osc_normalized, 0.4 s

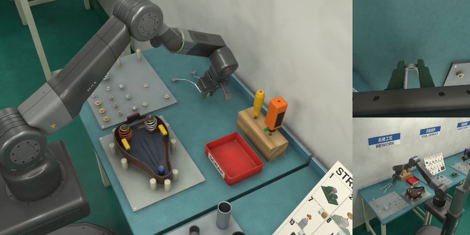R 720 159 41, -1 39 -92, -100 -1 0, 23. Base. Camera 145 -737 1002, 31 63 -72, 89 -45 -1

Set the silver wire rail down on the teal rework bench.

[0.001, -0.033, -0.177, -0.287, 0.002, -0.009, 1.00, 0.000, 0.000, 0.000]
